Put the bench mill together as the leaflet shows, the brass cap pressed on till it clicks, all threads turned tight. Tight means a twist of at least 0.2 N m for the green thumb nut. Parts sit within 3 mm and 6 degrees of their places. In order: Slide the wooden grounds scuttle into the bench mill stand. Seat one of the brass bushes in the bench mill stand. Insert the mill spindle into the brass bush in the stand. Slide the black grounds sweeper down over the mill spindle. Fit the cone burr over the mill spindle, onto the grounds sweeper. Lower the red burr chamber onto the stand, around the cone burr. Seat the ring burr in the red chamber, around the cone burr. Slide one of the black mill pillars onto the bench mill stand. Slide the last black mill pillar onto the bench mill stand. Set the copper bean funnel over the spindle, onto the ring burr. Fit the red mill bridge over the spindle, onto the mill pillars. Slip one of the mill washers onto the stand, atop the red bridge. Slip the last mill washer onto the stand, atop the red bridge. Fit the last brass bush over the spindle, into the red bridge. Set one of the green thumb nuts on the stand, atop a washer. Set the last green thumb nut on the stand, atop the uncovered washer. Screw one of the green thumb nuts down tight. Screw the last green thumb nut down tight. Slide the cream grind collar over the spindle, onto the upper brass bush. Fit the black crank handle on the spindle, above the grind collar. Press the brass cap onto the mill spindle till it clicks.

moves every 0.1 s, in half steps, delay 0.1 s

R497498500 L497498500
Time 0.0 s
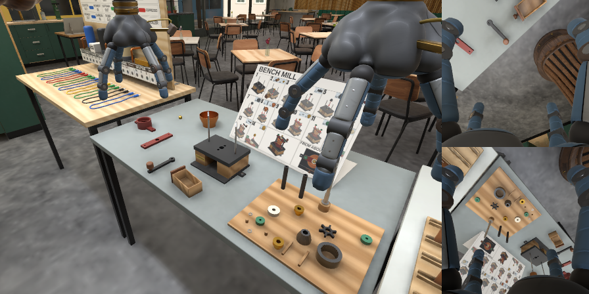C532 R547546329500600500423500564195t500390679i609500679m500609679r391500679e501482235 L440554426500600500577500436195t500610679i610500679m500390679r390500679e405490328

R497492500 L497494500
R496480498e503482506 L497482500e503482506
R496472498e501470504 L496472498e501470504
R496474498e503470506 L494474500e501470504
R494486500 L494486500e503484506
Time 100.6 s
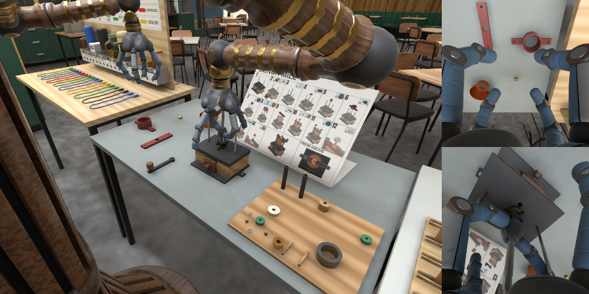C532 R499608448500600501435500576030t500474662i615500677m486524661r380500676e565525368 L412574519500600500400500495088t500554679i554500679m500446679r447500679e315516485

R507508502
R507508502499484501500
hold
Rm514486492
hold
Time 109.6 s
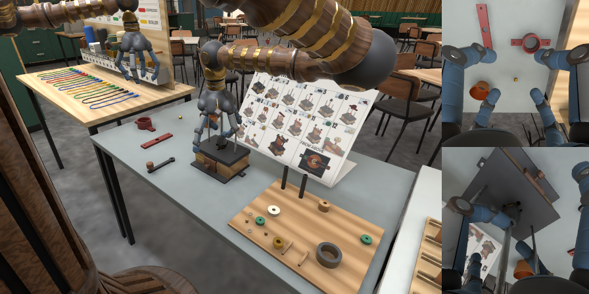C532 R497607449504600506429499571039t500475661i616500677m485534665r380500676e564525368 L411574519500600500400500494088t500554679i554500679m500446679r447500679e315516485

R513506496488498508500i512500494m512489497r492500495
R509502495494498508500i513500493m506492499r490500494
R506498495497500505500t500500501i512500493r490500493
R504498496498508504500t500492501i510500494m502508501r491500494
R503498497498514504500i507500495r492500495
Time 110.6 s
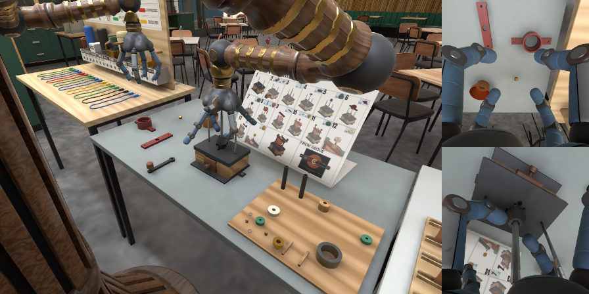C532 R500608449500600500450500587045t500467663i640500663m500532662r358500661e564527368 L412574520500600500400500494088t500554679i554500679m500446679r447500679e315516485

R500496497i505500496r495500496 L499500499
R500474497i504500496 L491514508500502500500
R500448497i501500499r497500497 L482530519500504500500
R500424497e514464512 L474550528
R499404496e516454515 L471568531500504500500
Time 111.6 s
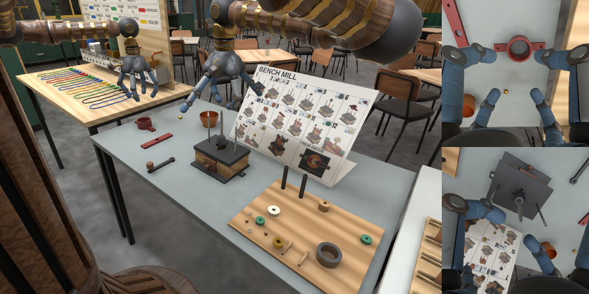C532 R505576443500600501453499588047t500467663i646500657m500533663r354500657e573512361 L403603530500600499400500499088t500554679i554500679m500446679r447500679e314527477

R575492422499512501500 L497586503
R577500421499512499500e525494397 L497572500
R576502423499514499500e520492396 L497552497
R576500423497514500500e516492395 L499526499
R575500422497512500500e510492392
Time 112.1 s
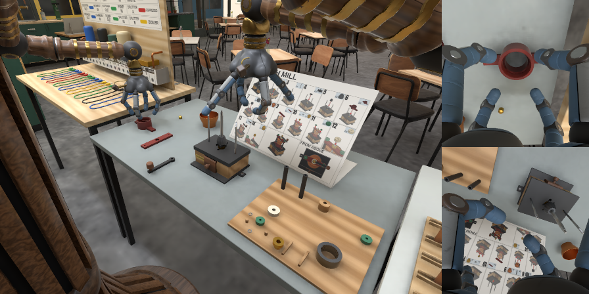C532 R526574423500600501464499593047t500467663i646500657m500533663r354500657e580511331 L402622532500600500400500499088t500554679i554500679m500446679r447500679e316533475

R575498422499512499500e502492394
R576498423500514500500e496490394
R576500423500514500500
R576500423499512499500
R576500423497512500500
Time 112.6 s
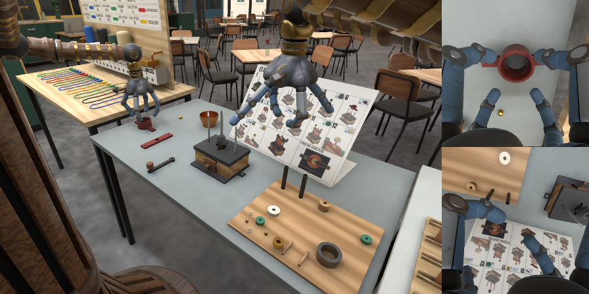C532 R547574402500600501475499597047t500467663i646500657m500533663r354500657e578509300 L403622531500600500400500499088t500554679i554500679m500446679r447500679e316534475

R576500423497514500500e479482411
R574500423499514499500e475482412
R574498423500512500500e472482418
R574498423500512500500
R572498427499514499500
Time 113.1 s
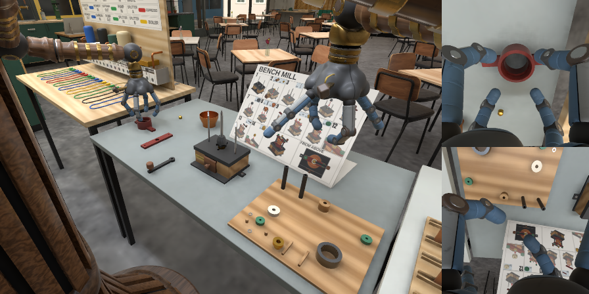C532 R568574382499600501487499599047t500467663i646500657m500533663r354500657e570505275 L403622531500600500400500499088t500554679i554500679m500446679r447500679e317534475

R561500440499512499500
R546500453499508499500
R524498473
hold
hold
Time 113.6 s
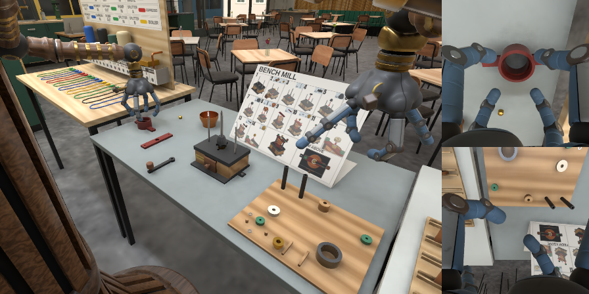C532 R580574369500600500494500600047t500467663i646500658m500533663r354500657e565503266 L403622531500600500400500499088t500554679i554500679m500446679r447500679e317534475

hold
hold
hold
R499500499
R497500500
hold
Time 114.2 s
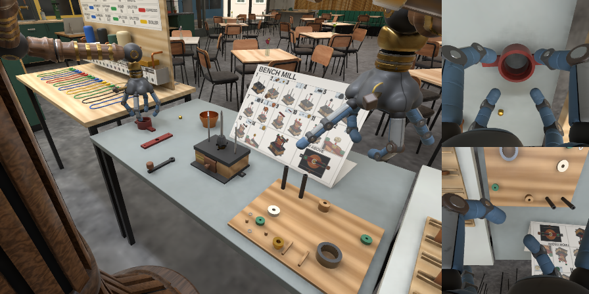C532 R580574370500600500494500600047t500467663i646500658m500533663r354500657e565503266 L403622531500600500400500499088t500554679i554500679m500446679r447500679e317534475

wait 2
Rt500497503i498500502m500503503r502500502
Rt500485510i490500508m500515509r510500508
Rt500457519i479500515m500547519r523500516
Rt500441515i470500518m500564515r531500518
Rt500447506i473500514m500559506r527500514
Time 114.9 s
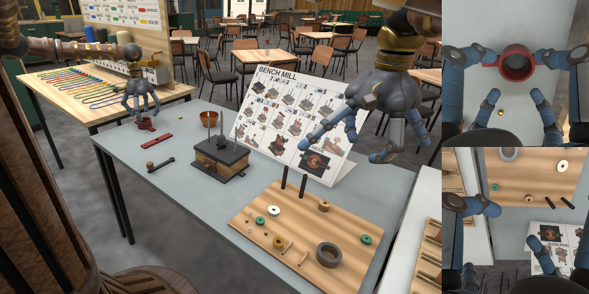C532 R580574370500600500494500600103t500439679i632500668m500561679r368500668e565504266 L403622531500600500400500499088t500554679i554500679m500446679r447500679e317534475

Rt500468498m500535497
Rt500483497m500516497
Rt500491498m500506498
Rm500502499
Rt500513499i494500500m500495499r506500500 L499508499
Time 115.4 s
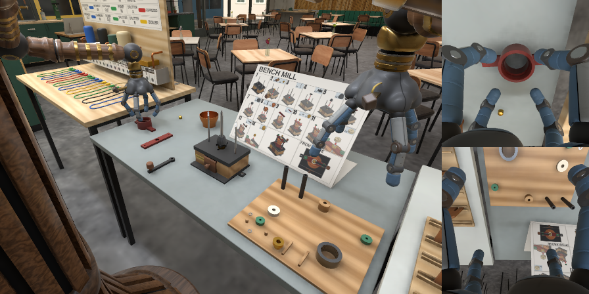C532 R580574370500600500494500600195t500391679i610500679m500610679r390500679e565504266 L403622531500600500400500499088t500554679i554500679m500446679r447500679e317534475

Ri489500500m500489500r511500500 L496526498500494500500
Ri489500500m500488500r512500500 L493536498500492500500
Rt500505500i489500500m500488500r511500500 L494534500
Rt500504500i489500500m500489500r511500500 L499524499
Rt500504500i489500500m500489500r511500500 L499512499
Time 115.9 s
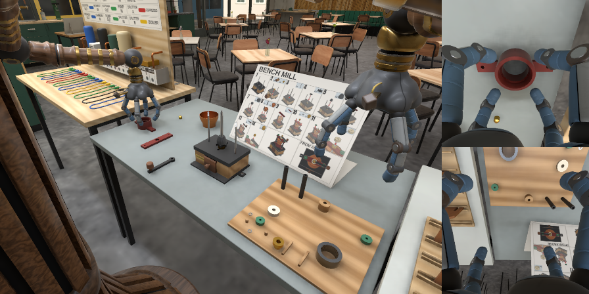C532 R580574370500600500494500600169t500406679i596500679m500594679r405500679e565504266 L402630531500600500400500495088t500554679i554500679m500446679r447500679e318537473

Rt500505500i489500500m500489500r511500500
Rt500506500i489500500m500489500r511500500
Rt500507500i489500500m500489500r511500500
Rt500508500i489500500m500488500r511500500 L499498499
Rt500508500i489500500m500488500r512500500
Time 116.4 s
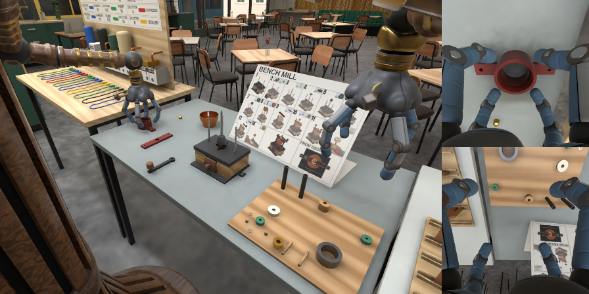C532 R580574370500600500494500600143t500415679i579500679m500578679r422500679e565504266 L402631531500600500400500495088t500554679i554500679m500446679r447500679e318538473

Rt500508500i489500500m500488500r512500500 Lt500498500i498500500m500503500r502500500
Rt500509500i488500500m500488500r512500500 Lt500495500i495500500m500506500r505500500
Rt500509500i488500500m500488500r512500500 Li495500500
Rt500510500i488500500m500488500r512500500 Lt500495500i495500500m500506500r505500500
Rt500512500i487500500m500488500r512500500 Lt500495500i495500500m500506500r505500500
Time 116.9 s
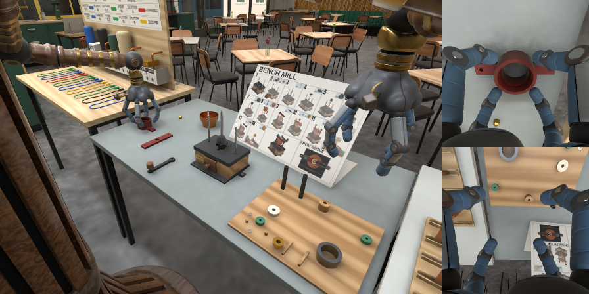C532 R580574370500600500494500600112t500429679i562500679m500560679r439500679e565504266 L402631531500600500400500495079t500549679i549500679m500451679r451500679e318538473

Rt500512500i487500500m500487500r513500500 Lt500495500i495500500m500506500r505500500
Rt500512500i494500500m500494500r506500500 Lt500495500i495500500m500506500r505500500
Rt500512500i494500500m500495500r506500500 Lt500499500i495500500m500501500r505500500
Rt500512500 Lt500497499i495500498m500506498r505500498
Rt500503499i492500498m500493498r508500498 Lt500486494i480500492m500521491r520500492
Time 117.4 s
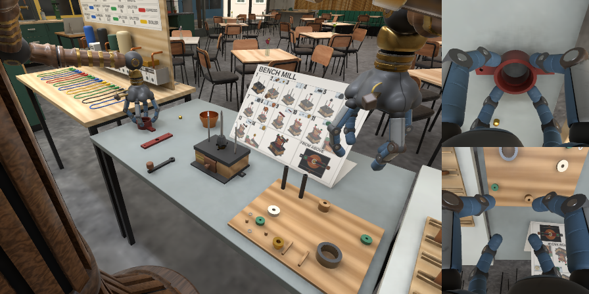C532 R580574370500600500494500600080t500448679i549500679m500547679r452500679e565504266 L402630531500600500400500495070t500545679i545500679m500456680r456500679e318537473

Rt500501500i498500500m500499500r501500500 Lt500476489i467500484m500535483r533500484
Rt500502499i497500499m500498499r502500499 Lt500472487i461500480m500540479r538500480
Rt500509499i492500498m500492498r508500498 Li462500481m500539480r537499481
Rt500503500i501500500m500501500r499500500 Lt500474488
Rt500503499i496500499m500496499r504500499
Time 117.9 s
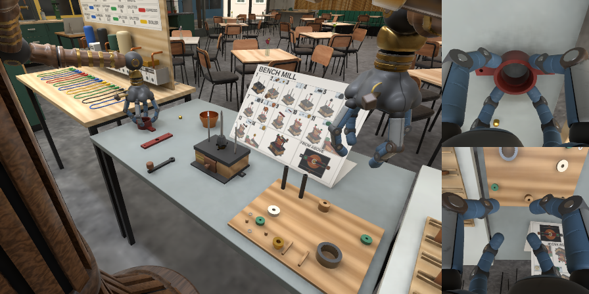C532 R580574370500600500494500600066t500456678i541500678m500541677r459500677e565504266 L402631531500600500400500495065t500542678i543500678m500458678r458501678e318538473

Rt500498501i505500502m500506502r494500502
Ri504500501m500504501r496500501
hold
hold
L499496499
L499494499
